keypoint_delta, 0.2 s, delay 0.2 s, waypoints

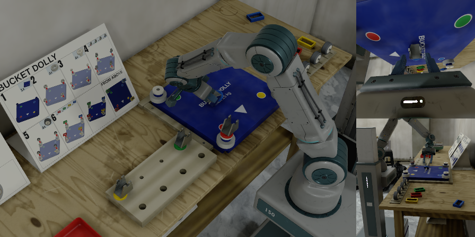R 107 1104 1170, 45 79 41, -68 0 74, 48. Base. Camera 1200, 1 72 69, 100 -1 0

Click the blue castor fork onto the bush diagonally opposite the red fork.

R505509504 B500500500
